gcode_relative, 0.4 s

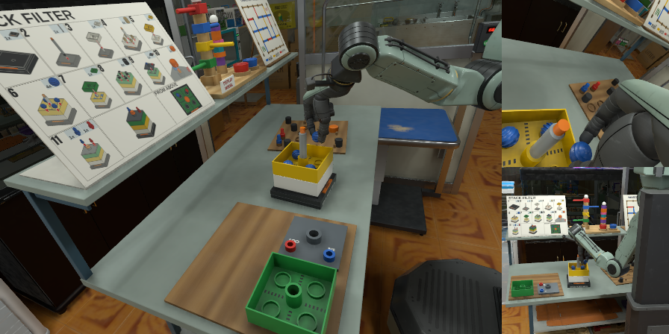R 554 246 173, 1 0 -100, 73 -68 1, 13, tips 19 33 149, 21 78 150, 8 53 76, -13 51 67. Base. Camera 316 914 494, 50 -70 -50, -85 -52 -12

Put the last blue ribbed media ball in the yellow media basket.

G91 G1 X-2.8 Y8.9 Z-37.2 A0.2 B-0.1 C-1.6 S0.0
